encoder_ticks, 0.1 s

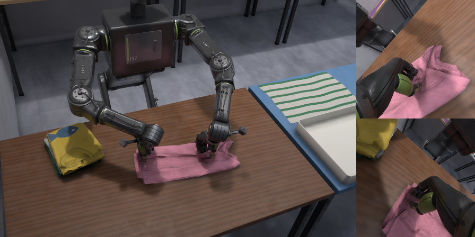R joints 78 20 -88 68 106 -103 -127, 462 -112 27, 9 1 -100, -99 6 -9, 18, tips 15 31 125, 21 64 126, 4 64 125, -12 61 121, -28 66 110. L joints 89 8 -113 41 118 -103 -159, 535 146 36, 11 -2 -99, 98 -15 11, 17, tips 15 -31 124, 21 -63 125, 4 -64 125, -12 -62 122, -28 -65 110. Torso joints 334. Base. Camera 1398 -394 1138, -67 30 -68, 36 93 6
2933,2274,1048,2819,3250,875,600,18,15,31,125,21,64,126,4,64,125,-12,61,121,-28,66,110,3060,2139,763,2512,3391,879,243,17,15,-31,124,21,-63,125,4,-64,125,-12,-62,122,-28,-65,110,334,0,0,2048

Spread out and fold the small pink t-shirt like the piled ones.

2935,2277,1048,2827,3238,887,601,29,15,25,124,21,69,126,4,68,125,-12,69,121,-27,71,110,3065,2150,766,2533,3385,899,252,31,15,-24,125,21,-75,125,4,-69,126,-12,-69,122,-28,-71,110,334,0,0,2048
